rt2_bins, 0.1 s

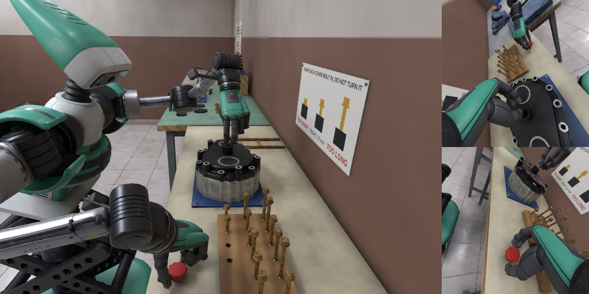R 422 -379 23, 0 -1 -100, 50 86 -1, 46, tips 15 16 125, 24 77 126, 6 77 125, -10 40 67, -21 39 60. L 536 -39 157, 2 12 -99, -14 98 11, 11, tips 15 -34 124, 24 -60 125, 6 -61 125, -10 -40 66, -21 -39 60. Base. Camera 485 -762 429, 4 92 -38, 100 -4 1

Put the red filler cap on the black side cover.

0 128 128 128 128 128 128 168 128 132 128 128 123 128 128 123 128 128 128 128 128 128 128 128 128 128 128 128 128 226 128 128 128 128 128 128 128 128 128 128 128 128 128 128 128 128 128 128
